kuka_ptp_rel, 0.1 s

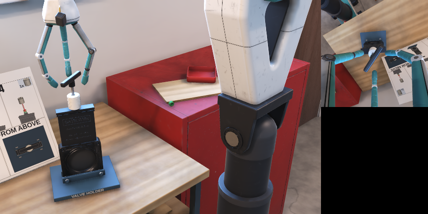R joints 87 4 -84 106 88 -96 71, 436 169 315, 0 0 -100, 86 51 0, 66, tips 0 -40 200, 34 20 200, -35 20 200. Torso joints 499. Camera -363 602 691, 65 -61 -46, -69 -73 -1

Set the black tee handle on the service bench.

GRIP(56.6)
SET_thumb({thumb_x 0.0, thumb_y 1.7, thumb_z 0.0})
SET_index({index_x -1.6, index_y -1.1, index_z 0.0})
SET_middle({middle_x 1.6, middle_y -1.1, middle_z 0.0})
